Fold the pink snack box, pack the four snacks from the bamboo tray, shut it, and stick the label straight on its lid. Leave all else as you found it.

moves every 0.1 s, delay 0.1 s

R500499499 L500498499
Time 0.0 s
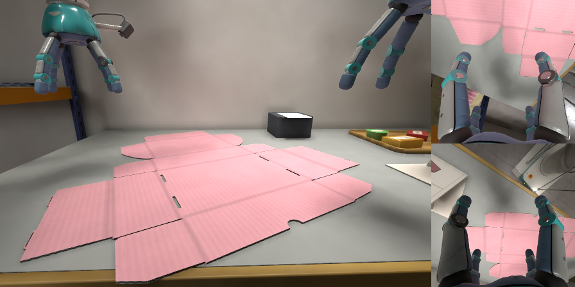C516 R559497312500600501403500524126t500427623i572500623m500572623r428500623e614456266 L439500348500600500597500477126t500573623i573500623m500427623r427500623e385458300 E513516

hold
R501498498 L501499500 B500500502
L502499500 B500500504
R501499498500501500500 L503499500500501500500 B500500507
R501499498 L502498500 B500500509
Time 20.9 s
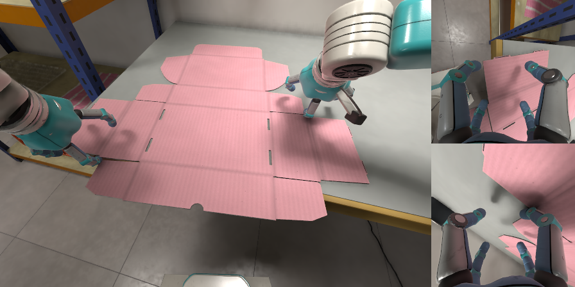C551 R555569344525576559407501538078t500454623i545500623m500545623r455500623e603504281 L434573315494589546448458574091t500554623i555500623m500450624r445500623e395469295 E501551

R473503473500505501500i524500497 L474498499500505500500m500494499e469498480
R472503473500506501500 L474498499500504499500m500493499
R472503473500506501500e478512501 L474498500501504499500e475497480
R473503475500505501500 L477498500501505499500m500494499e477498480
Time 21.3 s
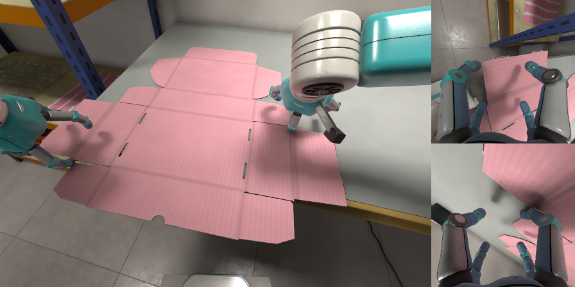C551 R545569334530576557411501545078t500454623i544500623m500545623r455500623e596508281 L422573314497588547453457578093t500554623i555500623m500448624r445500623e382468287 E501551

R482503483i525500497 L487498500m500493499e485500486
R491503491 L497498500
Ri526500497 Lm500493499
hold
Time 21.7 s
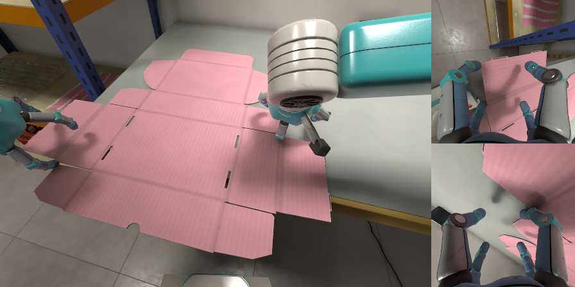C551 R539569329531576557412501548078t500454623i544500623m500545623r455500623e591510282 L416573314499588547457457579095t500554623i555500623m500446623r445500623e376467281 E501551

R497501497 L503497500
R499495498i527500497 L501488499m500494499
R498488498499502502500 L502478496
R483484495494507507500 L514477484501499497500
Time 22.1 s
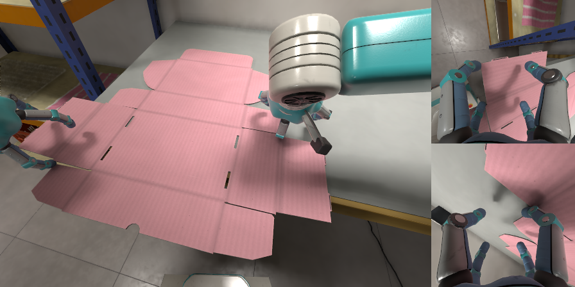C551 R539567329531577556412501548078t500454623i552500623m500545623r455500623e591510282 L416570314499588547457457579098t500554623i555500623m500443623r445500623e375466280 E501551

R466484492488513512500i512500498 L528484471502499494500m500502500
R451492490484517516500i494500501 L537493462503499492500m500504501
R443503488481520518500i481500503 L542499459504500491500
R440509486479521520500i478500502 L544501458504500491500m500503501
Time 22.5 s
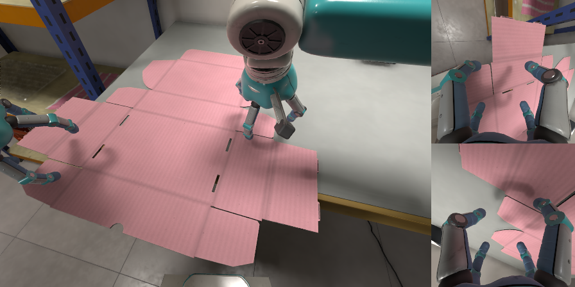C551 R523564326524591535424496564078t500454623i566500621m500545623r455500623e582511283 L429566301506586550452459578098t500554623i555500623m500443623r445500623e373467278 E501551

R441510487480520520500 L544502458504499491500e517546507
R451514489483517516500i491500500 L543504459503499491500e522549506
R463519492487513512500 L540508462503500492500e524552501
R480523495494507507500 L525521476502500495500e518543496
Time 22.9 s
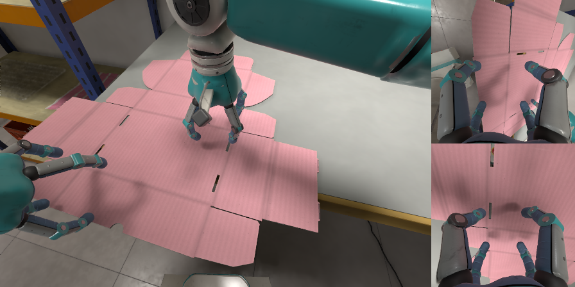C551 R500570320504600503445500584078t500454623i547500623m500545623r455500623e561515281 L448568284517582554447461575096t500554623i555500623m500445623r445500623e380486281 E501551

R494524498499503503500 L510531491e512529494
R500516499 L503523503e506512498
L502508511e504500503
Ri500500501 L503500517
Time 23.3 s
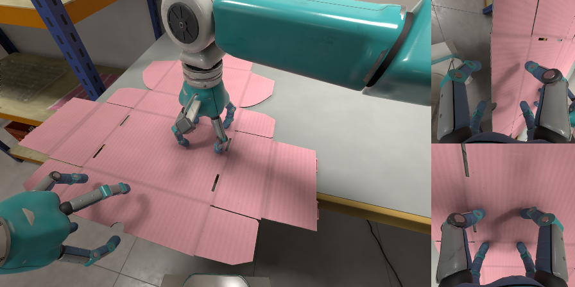C550 R496575320500600501449499586078t500454623i545500622m500545623r453500623e556516280 L453578281519581556446461575096t500554623i555500623m500445623r445500623e386500280 E501551

Rt500501500m500501501 L503496518
Rr502500501 L503486514497500501500
L501476510493500502500
Ri501500502m500502501 L502469512491501502500i499500500
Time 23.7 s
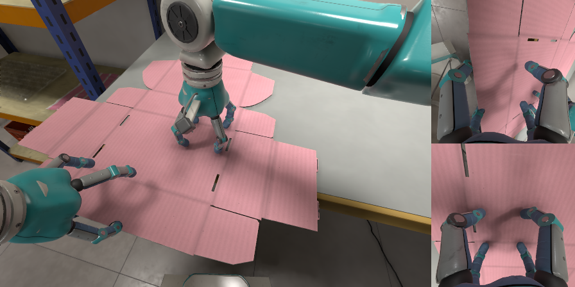C550 R496575320500600501449499586078t500454623i545500622m500545623r453500622e556516279 L454574287518583553446463576097t500554623i556500623m500444623r445500623e387496283 E501551

Rr503500501 L504467518489501503500i498500500
L506469526488501503500m500503500
L508474532487501503500i498500500m500505500
R503513499499499499500t500502501i502500502r504500502 L508483537486500503500i499500500m500506500
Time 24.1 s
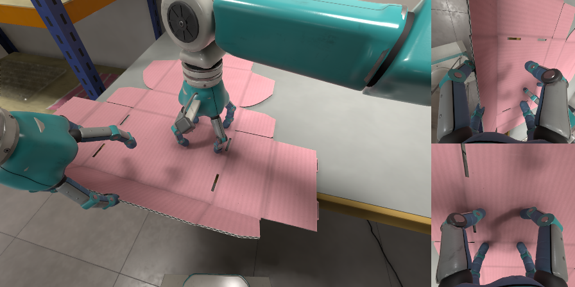C550 R496575320499600501449499586078t500454623i545500623m500545623r453500622e556516279 L456562294515591539448474581100t500554623i555500623m500441623r445500623e388479290 E501551

L509492540485500504500m500508500
L510501540486500504500
R503514499m500503501 L509508538487500503500m500509500
Rr505500502 L507514533488500503500m500509500
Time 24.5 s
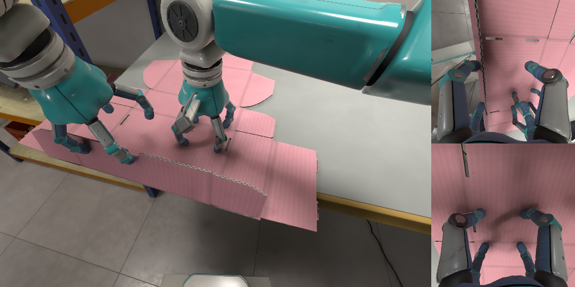C550 R496575320500600501450499586078t500454624i545500623m500545623r453500623e556516279 L460561309510598519449488585099t500554623i556500623m500442622r445500623e396465296 E501551

Ri503500502 L505516527490500502500
L502511517494500501500m500507501
L500505508i497500501
Rr506500501 Li496500501
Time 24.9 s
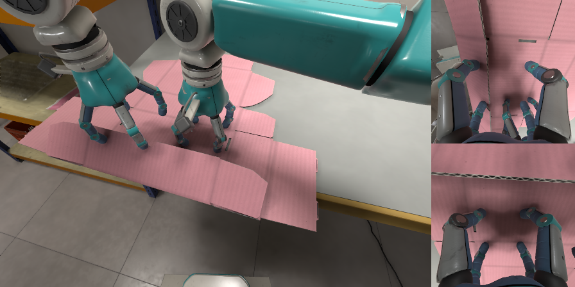C550 R496575320500600501450499586077t500455624i545500623m500545624r453500623e556516280 L462565317508599507449498586095t500554623i557500623m500446622r445500623e404465300 E501551

Rt500501499i504500501m500503500 Li495500501m500505501
L499501503502500500500
L496493495506500499500i494500501e495493498
Rt500499500i505500501r507500501 L494486484510500498500
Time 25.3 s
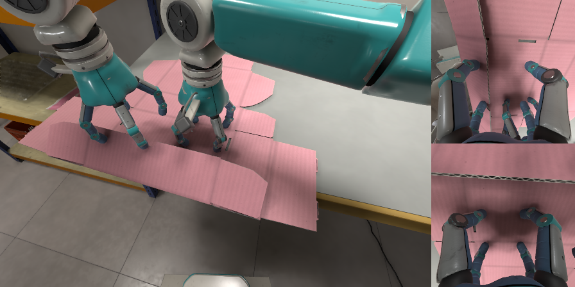C550 R496575320500600501450499586077t500456623i545500623m500546623r453500623e556516279 L462565316508599508449497586095t500554623i557500623m500446623r445500623e404465300 E501551

L491484472513500497500i495500500m500504501
Rm500503500 L489486465514500496500i498500500m500502501
Rr507500501 L490489463514500496500i501500500m500501501
R504510499499499500500i505500501 L493491468511499497500i503500500m500500501
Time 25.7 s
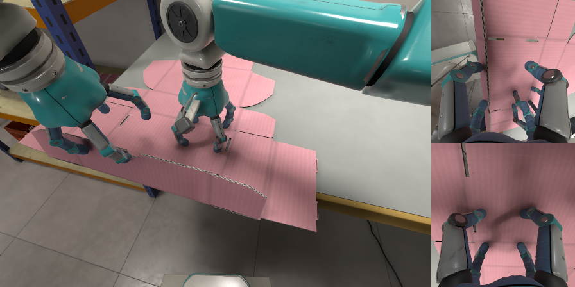C550 R496575320500600501450499586078t500455623i545500623m500546623r453500623e556516279 L458559304512596526449483584092t500555623i552500623m500449624r445500623e396463296 E501551

R507490499498499503500r508500500 L505486488499499501500m500498500
R512467500497498508500m500501500 L518482510487500506500m500497499
R524457503497498519500i499500500m500498500r501500500 L530492524480500510500m500497499
R536463502495498527500i497500499r496500500e563511491 L535508527477500510500e548503519
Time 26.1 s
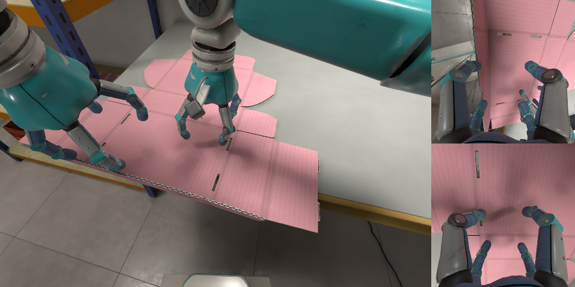C551 R499566319491600498449497586080t500455623i549500624m500548623r460500623e562517279 L462553301508598521449486585094t500555623i554500623m500448624r445500623e397461296 E501551

R543469503494498533500r495500500 L528528520482500506500
R544469504495497536500 L512547507491500502500m500499500
R542474503502498536500i499500500r497500500 L502550500
R539481503511500534500 L500541498
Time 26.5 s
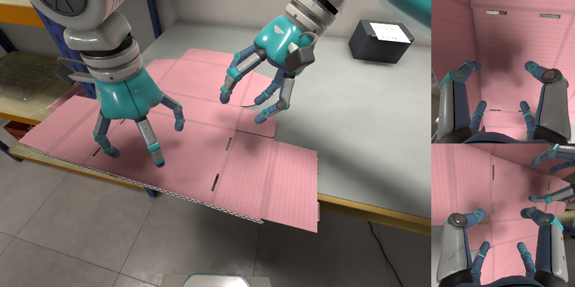C551 R516553321445583491452477585078t500455623i546500623m500546623r456500623e587522272 L471568307500600500449500586095t500554623i554500623m500446623r445500623e413469301 E501551

R535489503520502530500 L499524497508499498500
R530495503526505526500 L498509495518499496500
R527504503528506524500 L497504492524500494500
R529513506529507522500 L497504491526500492500
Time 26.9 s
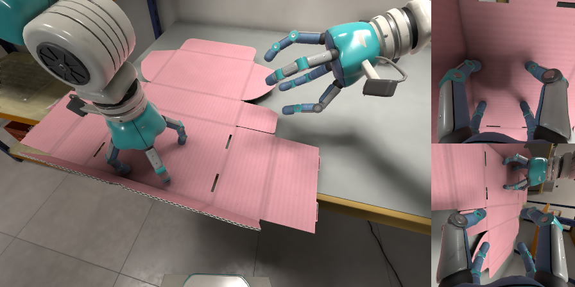C551 R529548323416551515474436572078t500455623i546500623m500546623r454500623e601532252 L471576307503599517449487585095t500554623i555500623m500446623r445500623e413477301 E501551

R528527509521506515500 L498504493519499494500
R522541510510503506500 Lr501500500
R505533510 L500502500502500498500r502500500
R487515508
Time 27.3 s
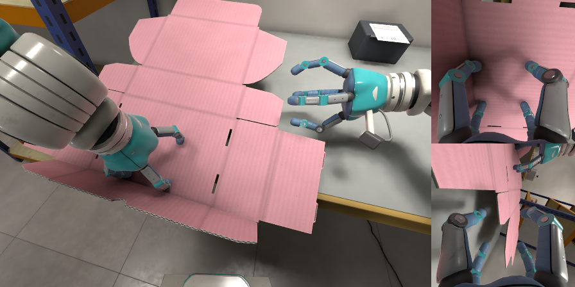C551 R540561327410530531492417555078t500455623i546500623m500546623r454500623e598538238 L470576305509592537448472581096t500555623i554500623m500445623r444500623e409484298 E501551

R477501506
R476496505
R483492503500500500500
R493488502
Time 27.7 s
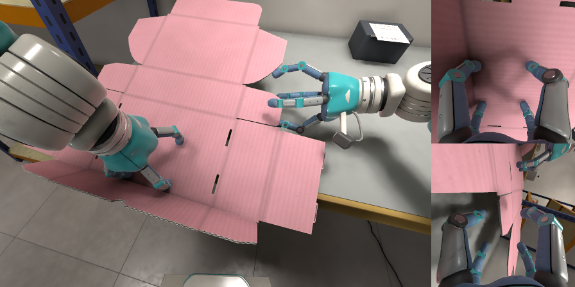C551 R531562330410530531491417555078t500455623i546500623m500546623r454500623e593539242 L470576305509592538448472581096t500555623i555500623m500445623r445500623e409484298 E501551

R499490500 Li500500501
R500495500
Lt500499500
hold
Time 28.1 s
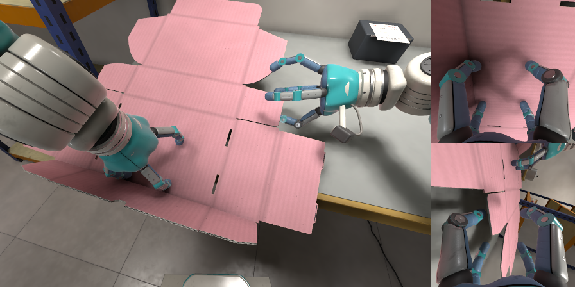C551 R530559330410530531491417555078t500455623i546500623m500546623r454500623e593539242 L470576305509592538448472581096t500555623i555500623m500445623r445500623e409484298 E501551

Rt500504500i497500500m500497500r503500500
Rt500509502i494500501m500494501r506500501
Rt500506503i497500502m500497502r503500502 Li500500501
Rt500509501i491500499m500491499r509500499
Rt500512499i491500499m500491499r509500499 Lr500500501
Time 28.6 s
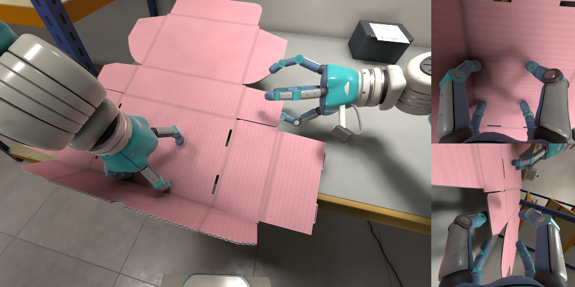C551 R530559330410530531491417555068t500461625i542500624m500543625r458500625e593539242 L470576305509592538448472581096t500555623i555500623m500445623r445500623e409484298 E501551

Rt500513498i491500499m500491499r509500499
Rt500512498i491500498m500491498r509500498
Rt500510498i491500498m500491498r509500498
Rt500510498i492500498m500491498r509500498
